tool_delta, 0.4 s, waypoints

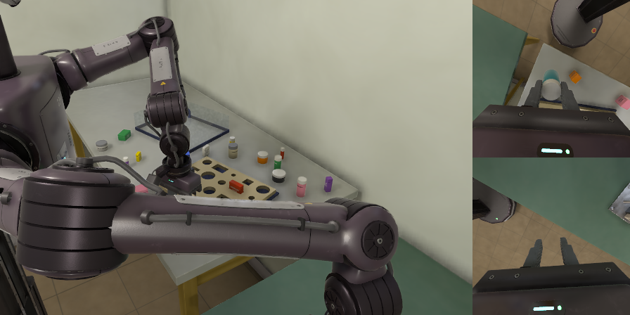R 148 550 274, 0 100 1, 93 1 -36, 33. L -135 601 738, 0 100 1, -82 -1 57, 33. Base. Camera 771, 1 51 86, 100 -2 0

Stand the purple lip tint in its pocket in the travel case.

R512501499500499500500 L489502502500501500496 B515517519
